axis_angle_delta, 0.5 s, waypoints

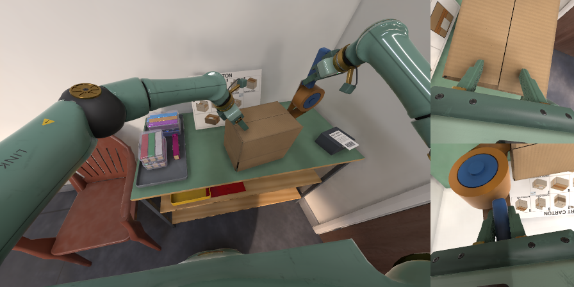R 616 -433 366, 64 5 -77, -18 98 -9, 22. L 556 -167 241, 12 -57 -81, -98 -21 0, 65. Base. Head -7 50. Camera 128 -10 630, 64 -8 -77, -12 -99 0

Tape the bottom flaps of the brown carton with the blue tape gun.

right position: 0.0 0.8 1.1; rotation: 0.84 0.34 0.42 1.1; gripper: 0.0
left position: 0.0 0.0 -0.6; rotation: 0.95 0.24 -0.21 0.5; gripper: 6.6
base: 0.0 0.0 0.0
head: 0.1 0.0
